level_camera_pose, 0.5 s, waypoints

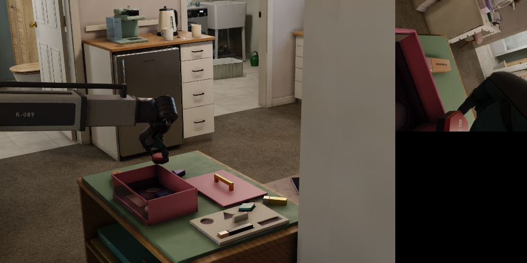R -147 620 1707, 27 90 34, -76 -2 65, 22, tips 15 17 122, 16 75 123, 7 32 70, -8 28 64, -17 31 57. Base. Camera 1554, -1 30 95, 100 3 0
R463655677527590534424498565022t500500500i500500500m500500500r500500500l500500500 B500500500

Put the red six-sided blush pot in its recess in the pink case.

R457658669519591538412498548007t501514498i501486498m500500501
